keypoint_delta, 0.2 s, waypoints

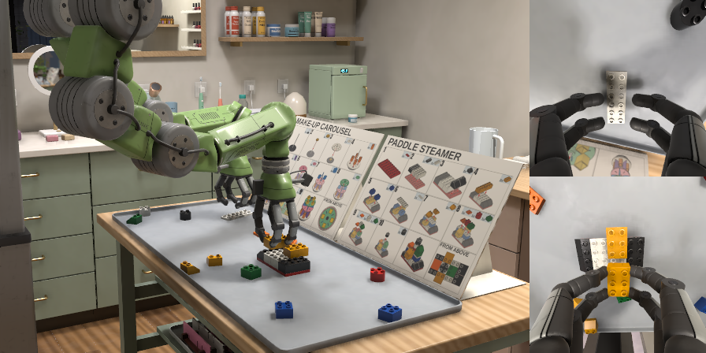R 25 449 1419, 0 100 0, 49 0 -87, 24, tips 18 -19 146, 18 22 146, -18 21 146, -18 -20 146. L -78 494 1853, 0 100 0, -71 0 71, 34, tips 19 25 130, 18 -25 131, -18 -25 130, -18 25 131. Base. Camera 1348, 0 21 98, 100 0 0

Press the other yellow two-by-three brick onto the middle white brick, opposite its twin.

R500507500506500486494500513t500533481i500454471m500453469r500546470 L500500500497501504502501496t500501500i500499500m500499500r500501500 B500501500
